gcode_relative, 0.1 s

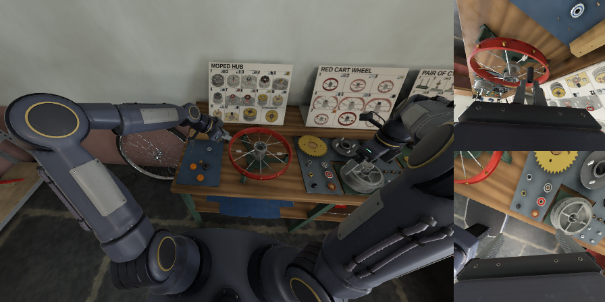R 389 -423 217, 0 0 -100, 50 -86 0, 110. L 526 46 172, 33 -58 -74, 86 50 -1, 15. Base. Head 5 52. Camera 47 6 679, 61 5 -79, 9 -100 0

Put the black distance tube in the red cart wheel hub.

T2 G91 G1 X1.3 Y-22.9 Z-0.9 A0.0 B0.0 C0.0 S0.0
